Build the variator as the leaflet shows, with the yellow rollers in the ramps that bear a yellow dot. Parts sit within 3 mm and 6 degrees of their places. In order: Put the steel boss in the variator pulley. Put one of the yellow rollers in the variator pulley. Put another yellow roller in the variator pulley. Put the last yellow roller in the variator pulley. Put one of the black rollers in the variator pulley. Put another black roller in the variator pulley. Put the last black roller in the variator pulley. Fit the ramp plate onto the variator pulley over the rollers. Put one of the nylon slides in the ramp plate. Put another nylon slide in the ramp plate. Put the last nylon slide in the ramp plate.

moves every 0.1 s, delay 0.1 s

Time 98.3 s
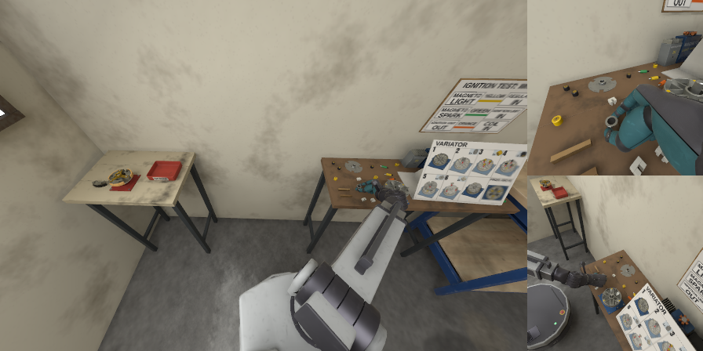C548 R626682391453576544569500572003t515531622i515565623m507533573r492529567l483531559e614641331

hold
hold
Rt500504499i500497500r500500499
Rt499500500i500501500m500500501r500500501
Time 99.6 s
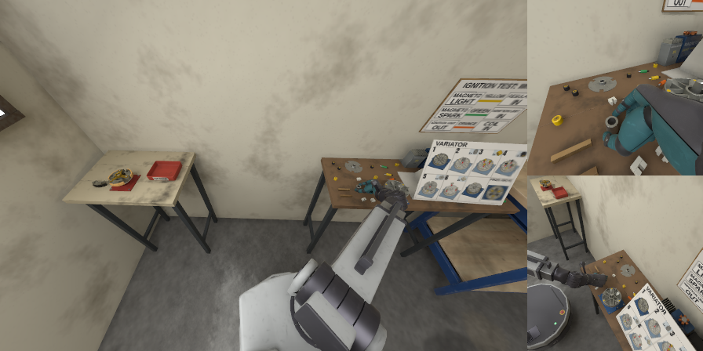C548 R626682391453576544569500572014t515524622i515572623m507534579r492529571l483530563e614641331

Rm499501503r500501503l500501505
Rm499501503r500501503
Rl500501502
Rm500501502r500501502l500501502
R499498502496500495500m500501502l500501502
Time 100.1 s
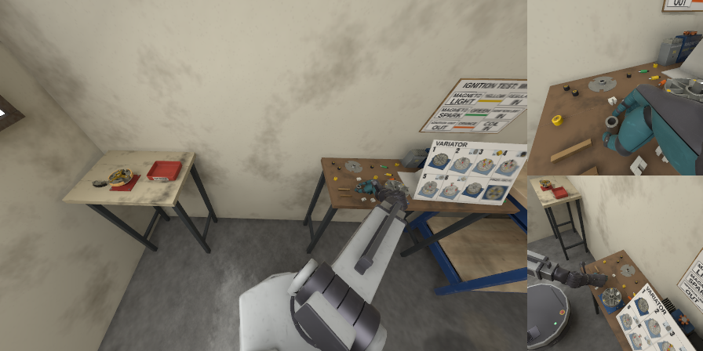C548 R626682391453576544569500572015t515524622i515572623m506536585r492530577l482532569e614641331

R498495503487500487500r500501501
R496494504479500479500
R495494505475500474500m500500501
R496496506475500474500
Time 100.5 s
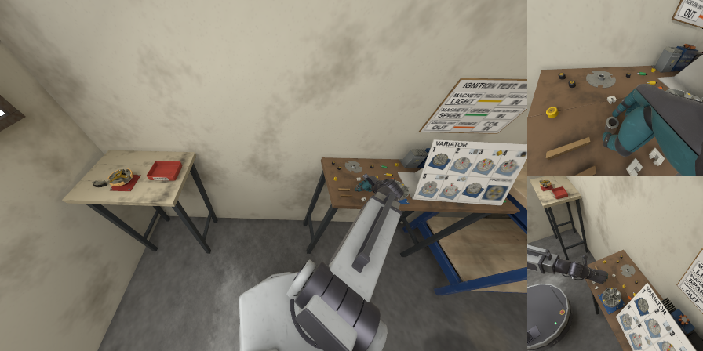C548 R626681391477595521569501572016t515523622i515572623m506537586r492531578l482532570e604631340

R497498505479500478500
R498500504486500485500
R499500502494500493500
hold
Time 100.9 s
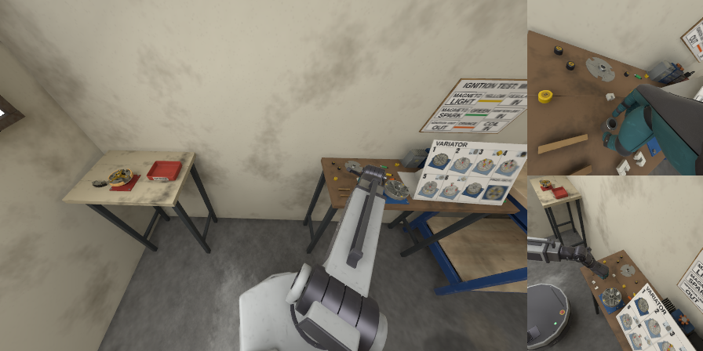C548 R626681392499600501569500572015t515523622i515572623m506537587r492531578l482532570e596628348

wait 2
Rt500504500i500498500
Rt500505500i500496500
Rt500505500
Rt500504500i500496500
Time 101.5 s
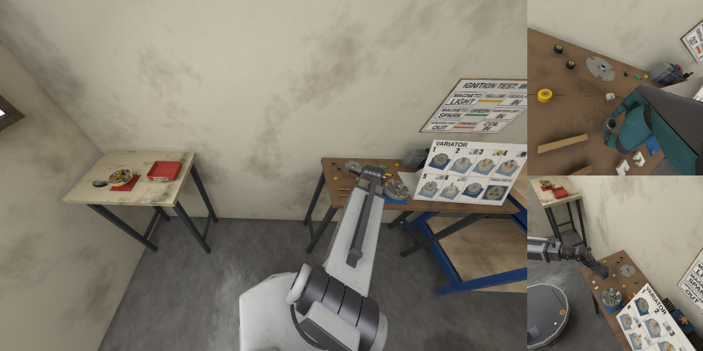C548 R626681392499600500569500572010t515528622i515569623m506537587r492531578l482532570e596628349

Rt500504500i500495499
Rt500503499m500499499r500500499
Rt501507498i501492499m500498496r500499496l501500497
Ri501493499l502499496
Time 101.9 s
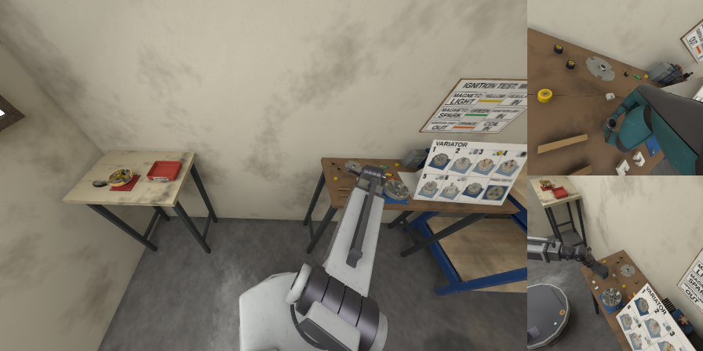C548 R626681392499600500569500572006t515530622i515565622m506536586r492531577l482532570e596628349

Rm500498496r500499496
Rt501508498i501493499m500498496r500499496l502499496
Ri501493499m501498496r500499496l501499496
Rm501499496r500499496
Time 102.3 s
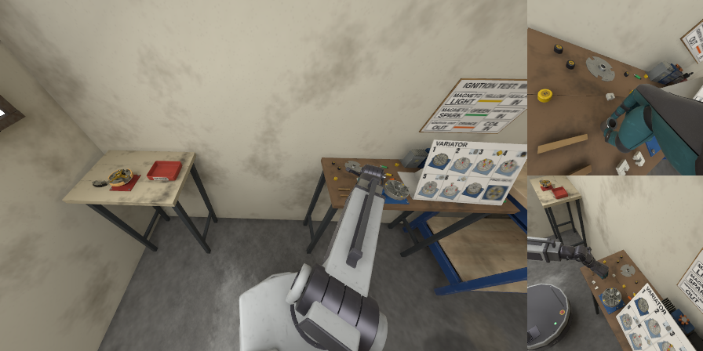C548 R626681392499600500569500572004t515530622i516564623m506533581r492530573l483531564e596628349

Rm500499496r500499496l501500497
R502494501m500499496r500499496
R507483500
R519474497m500500497r500500496l500501498
